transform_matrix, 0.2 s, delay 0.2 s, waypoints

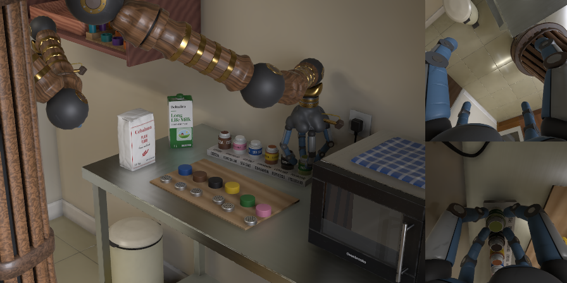R 753 -478 66, 1 -1 -100, -59 81 -1, 51, tips 0 -35 179, 35 0 179, 0 35 179, -34 0 178. L 439 271 162, 0 0 -100, 0 -100 0, 195, tips 0 110 179, 110 0 179, 0 -110 179, -110 0 179. Camera -1085 -1247 988, 79 47 -40, 52 -86 0
right matrix: -0.805 -0.593 0.006 0.753 -0.593 0.805 -0.008 -0.478 0.000 -0.010 -1.000 0.066; gripper: 0.051; thumb: 0.000 -0.035 0.179; index: 0.035 0.000 0.179; middle: 0.000 0.035 0.179; ring: -0.034 0.000 0.178
left matrix: 1.000 -0.001 -0.001 0.439 -0.001 -1.000 -0.002 0.271 -0.001 0.002 -1.000 0.162; gripper: 0.195; thumb: 0.000 0.110 0.179; index: 0.110 0.000 0.179; middle: 0.000 -0.110 0.179; ring: -0.110 0.000 0.179

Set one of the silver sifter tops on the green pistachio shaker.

right matrix: -0.805 -0.593 0.002 0.701 -0.593 0.805 -0.001 -0.460 -0.001 -0.002 -1.000 0.098; middle: 0.000 0.035 0.178; ring: -0.035 0.000 0.178
left matrix: 1.000 -0.001 -0.001 0.439 -0.001 -1.000 -0.003 0.270 -0.001 0.003 -1.000 0.163
